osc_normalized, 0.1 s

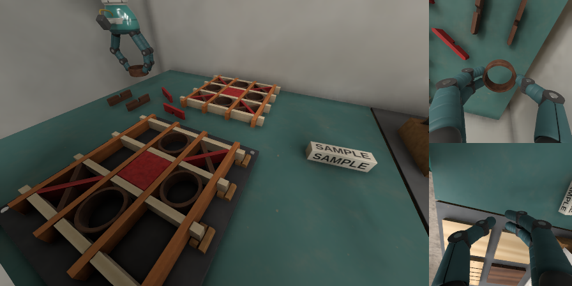R 313 -101 920, 0 1 -100, 86 51 0, 15, tips 0 -17 145, 12 15 147, -12 16 146. L 395 598 898, 1 0 -100, -52 85 -1, 50, tips 0 33 145, 12 -34 146, -12 -34 147. Base. Head 42 42. Camera 170 56 1041, 55 50 -67, 67 -74 0

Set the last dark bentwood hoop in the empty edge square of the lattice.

[0.000, 0.000, 0.000, 0.000, 0.000, 0.000, 0.76, 0.000, 0.000, 0.000, 0.000, 0.000, 0.000, 0.000, 0.000, 0.000, 0.000, 0.000, 0.000, 0.000, 0.000, 0.000, 0.44, 0.000, 0.000, 0.000, 0.000, 0.000, 0.000, 0.000, 0.000, 0.000, -0.027, 0.000, -0.008, 0.000, 0.000]
